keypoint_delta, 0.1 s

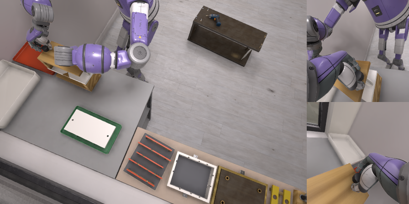R -562 729 576, 0 100 -1, -99 0 -15, 39, tips 15 19 124, 21 73 126, 4 74 125, -13 74 122. L -353 729 492, 0 100 1, 35 1 -94, 39, tips 15 -19 125, 21 -73 126, 4 -73 126, -13 -74 122. Base. Camera 1721, 3 94 35, 100 -3 0

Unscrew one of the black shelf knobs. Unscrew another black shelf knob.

R500501501480499498520499506t501511500i500494500m500488500r500489500 L500500501490499524512500470t500489500i500507500m500511500r500511500 B500500500
